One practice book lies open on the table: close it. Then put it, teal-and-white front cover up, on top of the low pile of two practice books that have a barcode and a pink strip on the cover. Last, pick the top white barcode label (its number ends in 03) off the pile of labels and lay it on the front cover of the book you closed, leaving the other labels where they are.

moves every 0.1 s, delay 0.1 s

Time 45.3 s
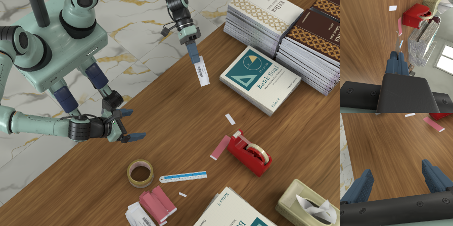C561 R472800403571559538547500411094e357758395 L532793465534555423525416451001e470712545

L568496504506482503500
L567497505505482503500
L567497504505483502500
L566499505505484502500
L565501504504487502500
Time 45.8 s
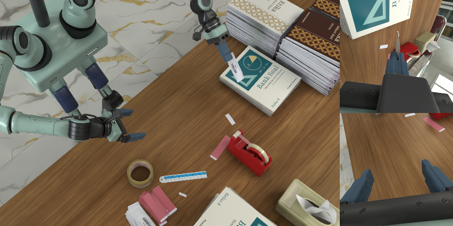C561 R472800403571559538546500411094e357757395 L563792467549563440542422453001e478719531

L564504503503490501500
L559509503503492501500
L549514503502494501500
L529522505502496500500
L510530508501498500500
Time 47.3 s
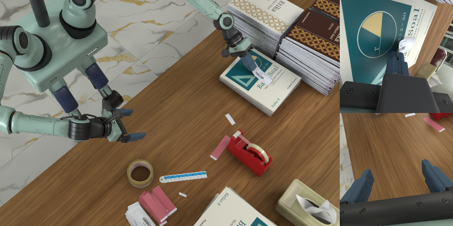C561 R472800403571559538547500412094e357758395 L586817474556567451550425456002e491743525

L493496507
L486496513
L480488517
L476478520500500500504
L474465522
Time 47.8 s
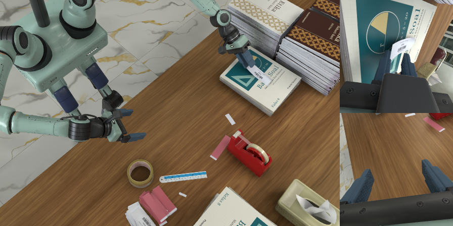C561 R472800403571559538547500412094e357758395 L581814479557566451550425457028e488734533

L472456524500500501511
L470452525
L470454525500500501521
L475463521
L482473516
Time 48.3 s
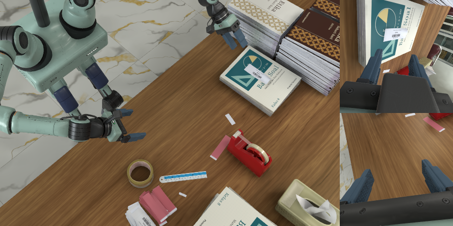C561 R472800403571559538547500412094e357758395 L568794490557567451551425457060e473715541

L490486509
hold
hold
hold
hold
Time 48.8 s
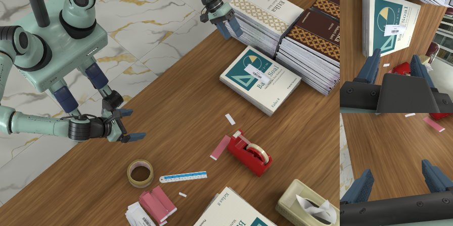C561 R472800403571559538547500412094e357758395 L564789493556567451551426457060e470712542

hold
hold
hold
hold
hold
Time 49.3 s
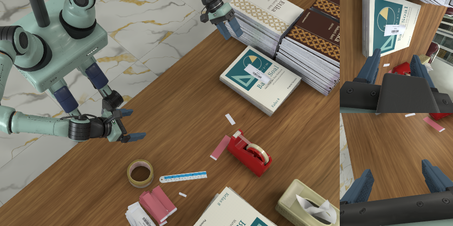C561 R472800403571559538547500412094e357758395 L565789493556567451551426457060e470712542

hold
hold
hold
hold
hold
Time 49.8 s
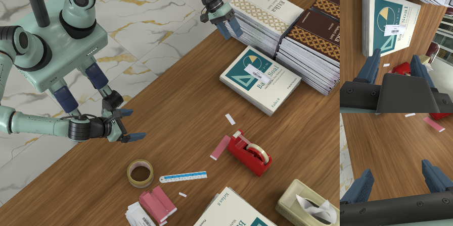C561 R472800403571559538547500412094e357758395 L564789493556567451551426457060e470712542

done
